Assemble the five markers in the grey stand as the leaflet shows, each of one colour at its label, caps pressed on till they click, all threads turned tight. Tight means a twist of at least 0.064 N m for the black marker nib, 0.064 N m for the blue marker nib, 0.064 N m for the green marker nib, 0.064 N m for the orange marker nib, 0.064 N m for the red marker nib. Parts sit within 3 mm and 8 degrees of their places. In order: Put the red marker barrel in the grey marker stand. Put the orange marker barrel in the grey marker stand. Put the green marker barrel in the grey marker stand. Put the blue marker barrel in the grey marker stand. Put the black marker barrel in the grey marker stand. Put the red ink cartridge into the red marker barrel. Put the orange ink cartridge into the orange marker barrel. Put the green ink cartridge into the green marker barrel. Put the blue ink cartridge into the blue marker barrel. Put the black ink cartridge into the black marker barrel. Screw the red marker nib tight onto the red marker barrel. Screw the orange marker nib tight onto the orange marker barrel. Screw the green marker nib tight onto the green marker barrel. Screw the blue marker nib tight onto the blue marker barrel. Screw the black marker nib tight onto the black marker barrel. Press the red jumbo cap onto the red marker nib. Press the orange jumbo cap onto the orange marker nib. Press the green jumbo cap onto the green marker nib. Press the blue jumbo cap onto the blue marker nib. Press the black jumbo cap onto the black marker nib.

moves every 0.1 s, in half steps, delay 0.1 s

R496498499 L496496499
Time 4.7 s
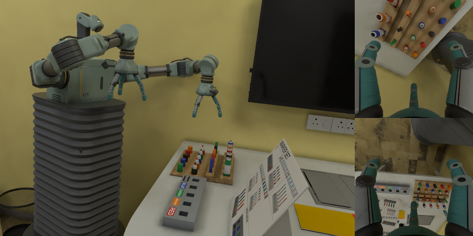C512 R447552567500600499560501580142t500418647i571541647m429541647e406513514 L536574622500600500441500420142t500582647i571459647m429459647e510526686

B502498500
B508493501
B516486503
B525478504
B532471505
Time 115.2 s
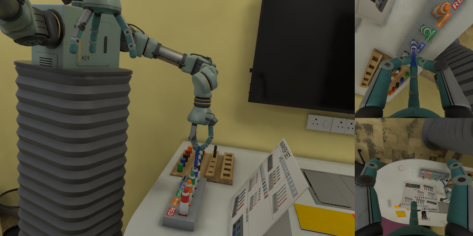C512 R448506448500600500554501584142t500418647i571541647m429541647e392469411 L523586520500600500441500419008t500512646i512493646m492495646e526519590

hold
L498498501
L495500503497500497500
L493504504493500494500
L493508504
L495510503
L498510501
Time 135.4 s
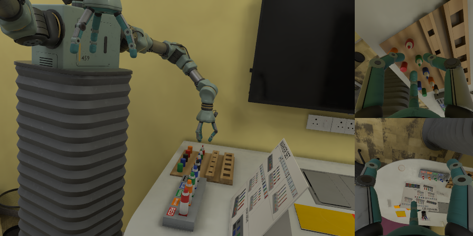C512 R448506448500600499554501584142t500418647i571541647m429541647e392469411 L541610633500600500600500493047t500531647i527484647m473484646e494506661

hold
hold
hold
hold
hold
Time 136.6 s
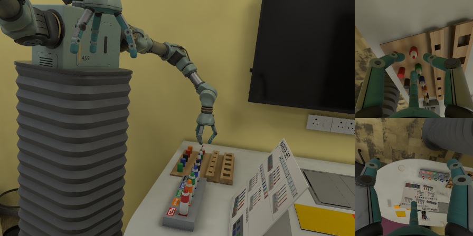C512 R448506448500600499554501584142t500418647i571541647m429541647e392469411 L542613636500600500600500506047t500531647i527484647m473484646e494508661

L497532503
L497552503
L498558501
L498550499
L496536499
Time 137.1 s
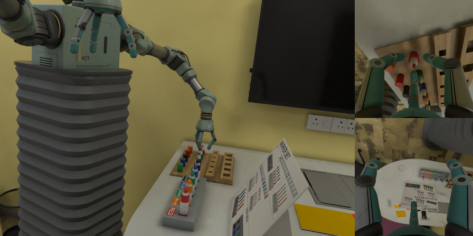C512 R448506448500600499554501584142t500418647i571541647m429541647e392469411 L541624636500600500600501506047t500531647i527484647m473484646e496516658

L498516499501498498500
hold
L498498499
hold
hold
hold
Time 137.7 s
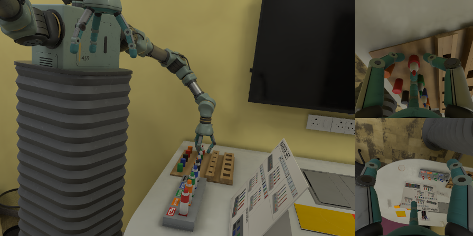C512 R448506448500600499554501584142t500418647i571541647m429541647e392469411 L542627636500600500600500507047t500531647i527484647m473484646e496518657

Lt500495500i496502500m503502500
Lm504502500
Lt500495500i495503500
Lt500495500i495503500m504502500
Lt500495500i496503500m504502500
Lt500495500i495503500m504502500
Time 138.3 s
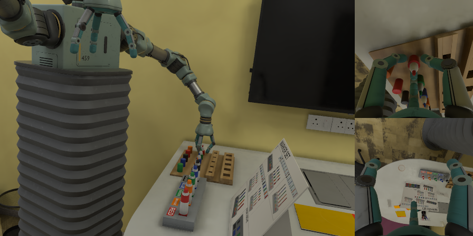C512 R448506448500600499554501584142t500418647i571541647m429541647e392469411 L542627636500600500600500507033t500524647i521488647m478487646e496518657

Lt500495500i495503500m504502500
Lt500495500i495502500m504502500
Lt500495500i495503500m504503500
Lt500497500i498501500m504503500
Lt500497499i496503498m503502499
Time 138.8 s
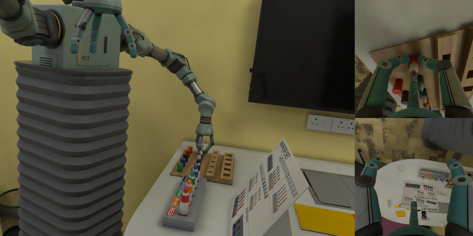C512 R448506448500600499554501584142t500418647i571541647m429541647e392469411 L542627636500600500600500507023t500518647i516490648m481489647e496518657

Lt500493497i491506495m508505496
Lt500489494i486509492m513507493
Lt500489494m514508493
Lm513507493
hold
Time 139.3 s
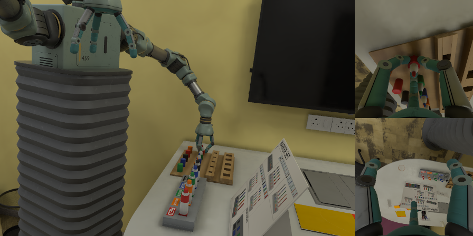C512 R448506448500600499554501584142t500418647i571541647m429541647e392469411 L542627636500600500600500507021t500517646i515491646m482489646e496518657

hold
L496472499
L496446499
L496412491500492500500
L495398476500482500500
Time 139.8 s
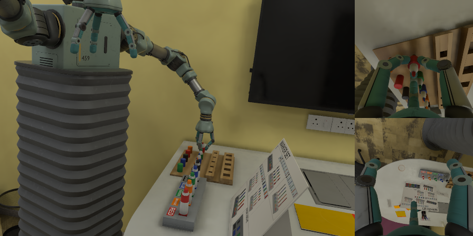C512 R448506448500600499554501584142t500418647i571541647m429541647e392469411 L541619636500600500600500508021t500517646i515491646m483489646e495512659

L489402445500470500500
L481420413500464500500t500491496i486504493m513508493
L477446387499460502500
L478464377500458500500t500493497i488500495m511509494
L477478370500458500500t500495498i491499497m509508495
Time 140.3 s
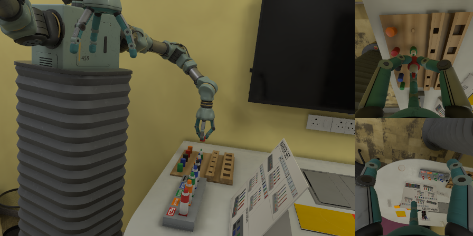C512 R448506448500600499554501584142t500418647i571541647m429541647e392469411 L538603616500600500594500535020t500516645i514494645m481489646e496507660

L477482372500458500500i491499497
L475482372500458500500m512507494
L475482372500458500500i492500497m513507494
L473482369498458499500
L475482370498458499500
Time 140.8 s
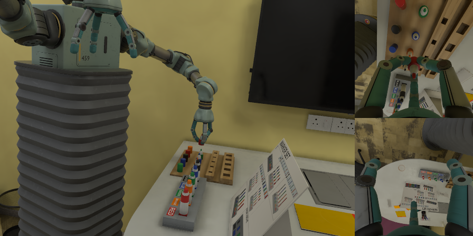C512 R448506448500600499554501584142t500418647i571541647m429541647e392469411 L533599587500600500577500564020t500516646i513492646m480489646e504520648

L475482370500458500500e547554410
L475482370499458502500e546552399
L475484372499458502500e543546394
L475484372500458500500t500496498i492500497m514507493
L475482372500460500500e537530381
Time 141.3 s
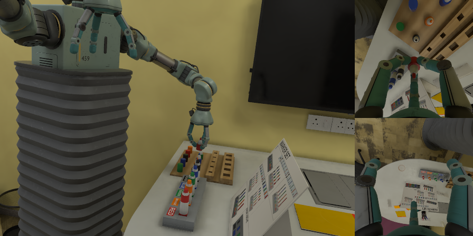C512 R448506448500600499554501584142t500418647i571541647m429541647e392469411 L527596557500600500551500586020t500516646i513492646m480489646e514532625

L475482372500460500500e540510378
L475482372498458499500m513506494e539492374
L477484372500458500500e533488372
L477482372500458500500
L476482374500458500500
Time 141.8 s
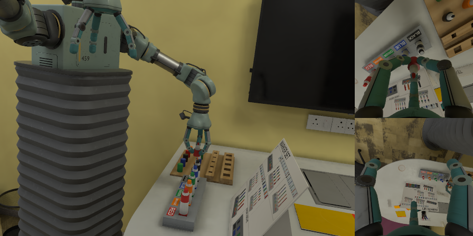C512 R448506448500600499554501584142t500418647i571541647m429541647e392469411 L522593526500600500520500598020t500516645i514492646m480489646e521532597

L474482374498458499500
L476482374498458499500
L476482374498458499500t499497499i492499498m514507494
L476482374498460499500
L474486374500460500500
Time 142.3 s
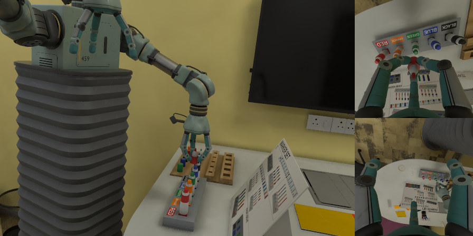C512 R448506448500600500554501584142t500418647i571541647m429541647e392469411 L517589497500600500487500599020t500516646i514492646m480489646e517534567

L476492376500460500500
L479508386501458498500
L482526405499460498500t499495498i490500496m516508492e442498398
L487540438498464499500t499494498i489501495m517509491e452506430
L492544469498472499500t499493497i487502494m518509491
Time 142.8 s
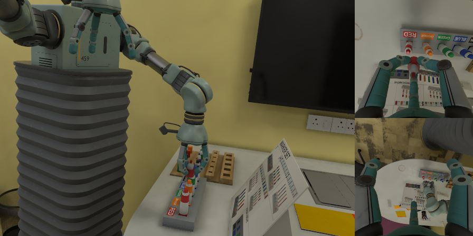C512 R448506447500600500554500584142t500418647i571541647m429541647e392469411 L512592472500600501456499590020t500516646i514492646m481489646e506533542

L498532491498482499500t499493497m517508492
Lt499497499i492499497m512506495
Lt499497499
Lt499497499
Lt499497499i492500497m515507493
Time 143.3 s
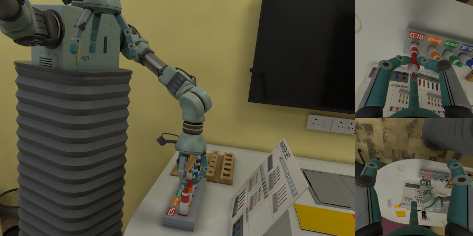C512 R448506448500600500554501584142t500418647i571541647m429541647e392469411 L512597470500600500449500586020t500516646i514492646m480489646e503535540

L497498503
hold
L498498506
L500498506
hold
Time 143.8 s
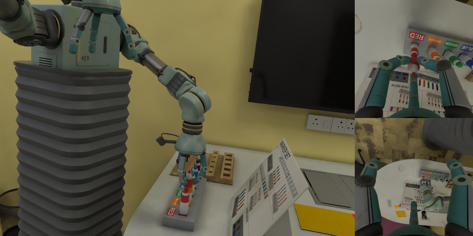C512 R448506448500600500554500584142t500418647i571541647m429541647e392469411 L512597470500600500449500586020t500516646i514492646m481489646e503535541

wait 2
L496498505
L493500504498504499500
L490502505499506498500
L490506505
L494508505
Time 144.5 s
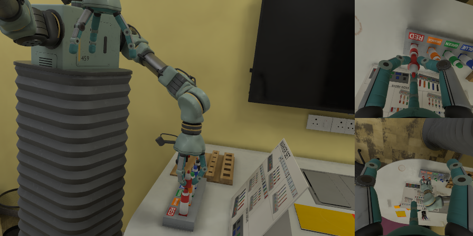C512 R448506448500600500554500584142t500418647i571541647m429541647e392469411 L511598471501600499451501587020t500516646i514492646m481489646e503536542

L499510504
L499510502
L499510502
L499510504
L499510504
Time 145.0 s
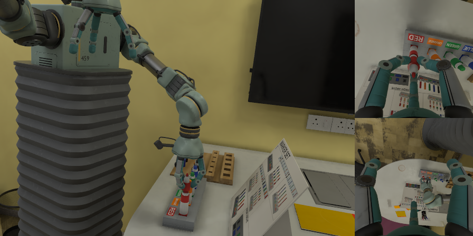C512 R448506448500600500554500584142t500418647i571541647m429541647e392469411 L511601471501600500452501588020t500516646i514492646m481489646e502538541

L499510504
L499508502
hold
hold
Lt499495498i491501496m515508493
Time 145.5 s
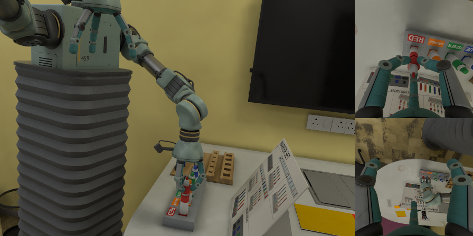C512 R448506448500600500554500584142t500418647i571541647m429541647e392469411 L511603471501600500452501588020t500516646i514492646m481489646e501538541

Lt499494497i489501495m516508492
L497498503500502500500t499493496i487502494m517509491
L499498504500532500500t499494497i488501495m516508492
L498498506500574500500t499497499i492500498m512506495e515476498
L502498507500608500500t499497499i492500497
L502498507500622500500t499497499e524456497
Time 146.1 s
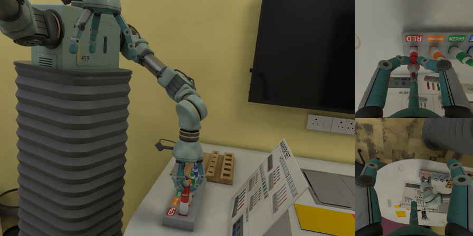C512 R448506448500600500554500584142t500418647i571541647m429541647e392469411 L511603471501600499488501599021t500516646i514491646m481489646e504535541

L502498507500624500500t499495498i491501496m516507492
L504498507500624500500t499494498i489502496m517508492
L503498505500624500500t499493497i488502495m518509491
L503498503500626500500t499493497m517508492
L503498503500626500500t499493497
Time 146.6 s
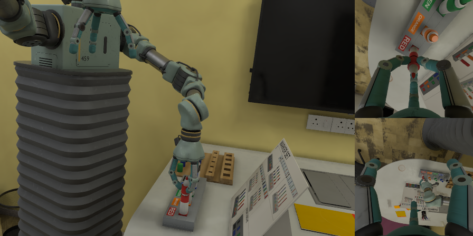C512 R448506448500600500554500584142t500418647i571541647m429541647e392469411 L512603472500600499576501565020t500516646i514491646m481489646e508528541

L504498501500626500500t499494497
L502498501500624500500t499494497
L502498501500624500500
L500498500500624500500
L501498498500626500500
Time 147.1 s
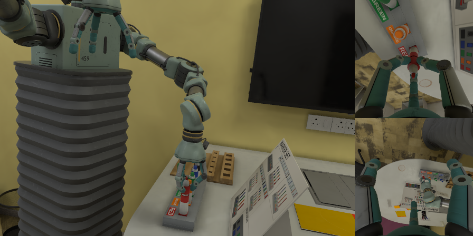C512 R448506448500600500554500584142t500418647i571541647m429541647e392469411 L512603471499600500596501471020t500515646i514491646m481489646e508523539

L501498498500626500500
L500498500500626500500
L498498499500624500500
L496498499500624500500
L496498499498624499500t499495498
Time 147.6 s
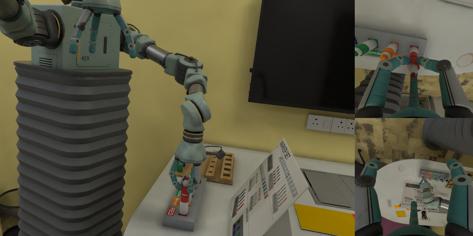C512 R448506448500600500554500584142t500418647i571541647m429541647e392469411 L513603470499600501528501404020t500515646i514491646m481489646e507519536

L496498501498626499500
L496498501500626500500
L496498501500626500500
L495498503500624500500
L493498504500624500500
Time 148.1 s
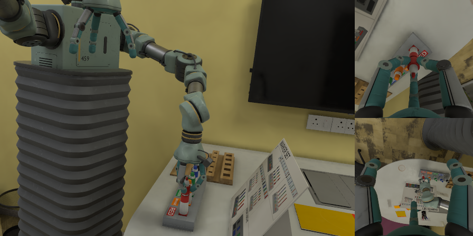C512 R448506448500600500554500584142t500418647i571541647m429541647e392469411 L512603469500600501435501424020t500516646i514491646m481489646e507516534

L493498504500624500500
L494498505500626500500
L496498507500626500500
L496498507500626500500
L496498507500624500500e499502502
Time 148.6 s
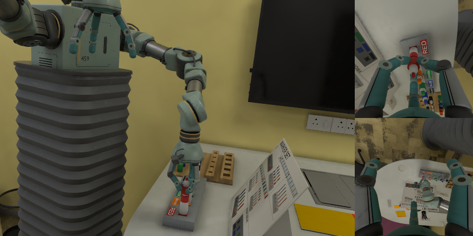C512 R448506448500600500554500584142t500418647i571541647m429541647e392469411 L511603470501600500401501514020t500516646i514491646m481489646e507513533

L498498508500624500500
L498498508500624500500
L498498508500624500500
L498498506500594500500
L498498506500552500500
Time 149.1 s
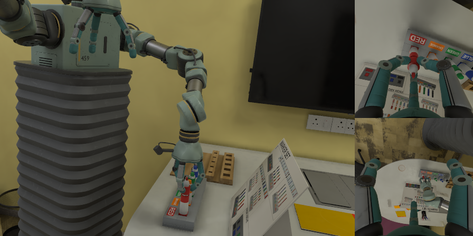C512 R448506448500600500554500584142t500418647i571541647m429541647e392469411 L511603471501600499453501588020t500516646i514491646m481489646e508512534

L499498504t499495498i488501495m517507492
Lt499497499i492501497m512505495
Lt499497499
Lt499497499i493501497m511505495
L499498504500496500500t500498499i497500499m505502498
L499498504500494500500t500500499i500499500m500499500
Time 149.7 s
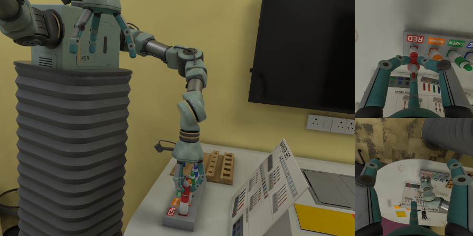C512 R448506448500600500554500584142t500418647i571541647m429541647e392469411 L511603471501600499459501591021t500516646i514491646m481489646e508511534

L499498504500492500500t500502500i501499500m499499500
L499498504500492500500t500503500i502498500m498499500
L499498504500468500500t500504500i503498500m497499500
L499496502500432500500i503498500m497499500
L501494502500402500500t500504500i503498500m498499500
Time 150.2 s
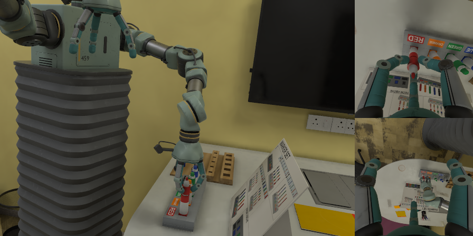C512 R448506448500600500554500584142t500418647i571541647m429541647e392469411 L511604471501600500441501581028t500520646i517489646m477487646e508512534

L501494502500386500500t500504501i503499500m501501500
L501494504499380502500m502501500
L501496502498376501500i502499500
L501496502498376499500
L501496504500376500500
